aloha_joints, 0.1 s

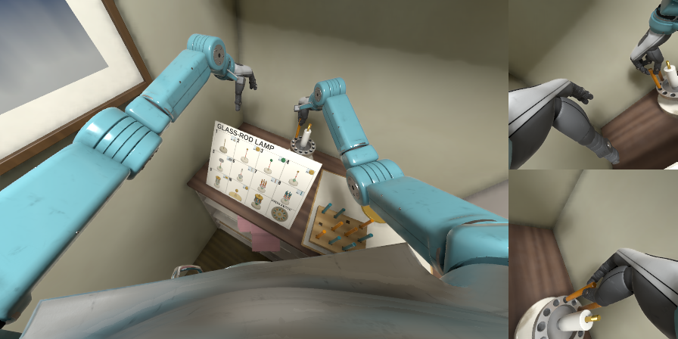R joints 46 14 -13 67 13 -71 10, 640 -281 234, 2 -1 -100, 100 -7 2, 0, tips 15 37 124, 16 58 125, 6 45 62. L joints 76 -7 -48 40 47 -57 0, 656 -57 355, 10 -11 -99, -80 58 -15, 96, tips 15 12 123, 21 -106 124, 4 -106 125. Torso joints 455. Base. Camera 99 -10 701, 57 -8 -82, -14 -99 0
[1.328, -0.128, -0.830, 0.692, 0.814, -0.995, -0.008, 1.00, 0.015, 0.012, 0.123, 0.021, -0.106, 0.124, 0.004, -0.106, 0.125, 0.810, 0.248, -0.227, 1.171, 0.233, -1.239, 0.179, 0.00, 0.015, 0.037, 0.124, 0.016, 0.058, 0.125, 0.006, 0.045, 0.062, 0.455, 0.000, 0.000, 0.000]

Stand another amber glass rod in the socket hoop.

[1.327, -0.127, -0.830, 0.694, 0.813, -0.996, -0.007, 1.00, 0.015, 0.012, 0.123, 0.021, -0.106, 0.124, 0.004, -0.106, 0.125, 0.788, 0.252, -0.221, 1.188, 0.236, -1.221, 0.182, 0.00, 0.017, 0.052, 0.119, 0.019, 0.044, 0.119, 0.006, 0.045, 0.062, 0.455, 0.000, 0.000, 0.000]
